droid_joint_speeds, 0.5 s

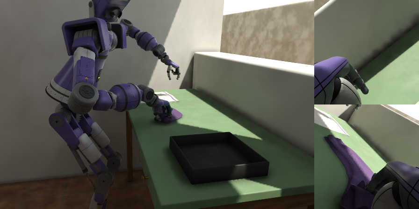R joints 34 52 -41 123 52 -38 -10, 391 -86 822, 15 22 -96, 54 80 27, 25, tips 16 31 122, 21 69 124, 4 72 125, -13 71 122. L joints 26 108 -30 113 58 -27 59, 440 464 940, 3 1 -100, -98 -21 -3, 23, tips 15 -20 124, 15 -73 125, 6 -43 74, -10 -41 66. Torso joints 439. Base. Camera 460 -1277 1230, -8 96 -27, 100 8 1

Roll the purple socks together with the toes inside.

[0.17, -0.12, -0.06, 0.00, -0.08, -0.40, 0.14, 1.00, 0.000, 0.017, -0.003, -0.001, -0.017, -0.002, 0.000, -0.015, -0.001, 0.000, -0.014, 0.000, 0.00, 0.00, 0.00, 0.00, 0.00, 0.00, 0.00, 0.76, 0.000, 0.000, 0.000, 0.000, 0.000, 0.000, 0.000, 0.000, 0.000, 0.000, 0.000, 0.000, 0.000, 0.000, 0.000, 0.000]
